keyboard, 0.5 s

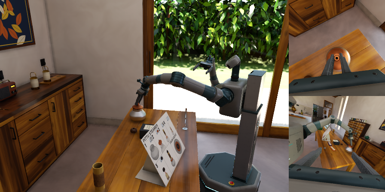R 557 514 2183, -61 26 -75, -79 -12 60, 128. L -68 731 1861, -37 90 24, 55 0 84, 23. Base. Camera 890, 0 34 94, 100 1 0

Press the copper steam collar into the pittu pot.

L> f9 x22
